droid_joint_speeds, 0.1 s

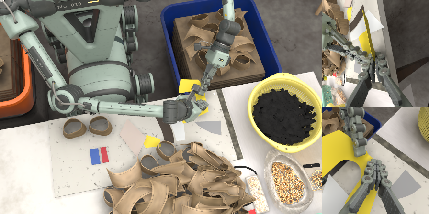R joints 59 -17 -67 62 -100 72 -51, 421 366 745, -31 61 -73, 89 46 1, 0. L joints 92 123 -113 129 -65 37 -115, 367 371 758, 57 -48 -67, -77 -3 -64, 1. Torso joints 274. Camera 897 81 1897, -39 10 -91, 21 98 2

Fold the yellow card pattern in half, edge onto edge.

[0.03, 0.00, 0.01, 0.02, 0.01, 0.02, 0.03, 1.00, 0.00, 0.00, 0.00, 0.00, 0.00, 0.00, 0.00, 1.00, 0.000]
